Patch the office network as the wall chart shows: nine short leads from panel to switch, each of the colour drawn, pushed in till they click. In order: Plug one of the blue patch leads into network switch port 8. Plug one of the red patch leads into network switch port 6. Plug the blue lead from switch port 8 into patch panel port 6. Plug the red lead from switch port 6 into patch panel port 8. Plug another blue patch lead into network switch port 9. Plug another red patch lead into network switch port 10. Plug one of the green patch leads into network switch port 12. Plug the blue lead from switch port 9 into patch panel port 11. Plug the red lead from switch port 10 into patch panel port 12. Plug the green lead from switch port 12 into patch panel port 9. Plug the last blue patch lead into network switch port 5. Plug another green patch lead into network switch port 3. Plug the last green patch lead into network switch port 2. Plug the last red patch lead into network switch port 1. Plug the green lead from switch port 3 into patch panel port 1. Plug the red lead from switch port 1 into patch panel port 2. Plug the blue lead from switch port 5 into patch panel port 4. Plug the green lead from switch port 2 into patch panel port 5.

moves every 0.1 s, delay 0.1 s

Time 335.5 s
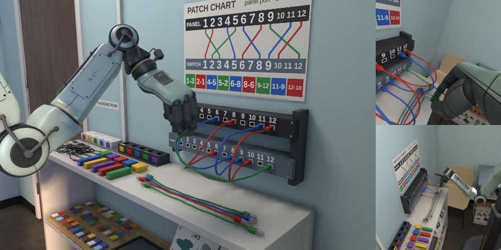C511 R501538456518596521574500432001t520542648i522571650m508554576r486552567e420535413

R531499514499504505500t502504499
R530499514499503504500t502506498i501494498
R528499513499503504500t501507498i501492497
R523500512499502503500t501509498i501491497m500500499r500500499
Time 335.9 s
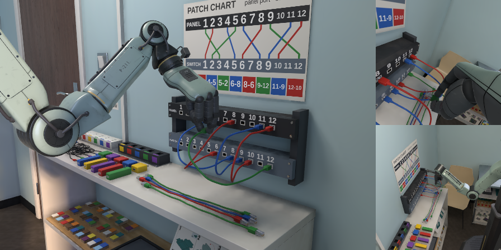C511 R515538462512598518570504428001t521542648i522571650m508554577r486552568e433527422

R518500510499502502500t501510497i501490497
R511499507t501511497i502489497
R505499504500501501500
R502500502t501508497i502490497
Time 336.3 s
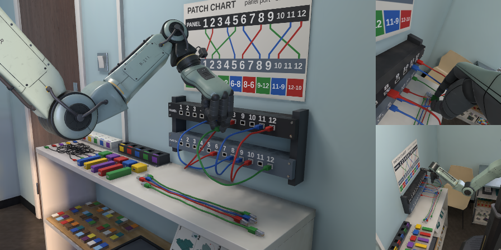C511 R521538466509598516568506427001t521543648i522571650m508554576r486551567e438522426

Rt500505499i500494498
Rt500503499i500495498m500500501r500500501
Ri500496499m500500502
Rt501505499r500499502
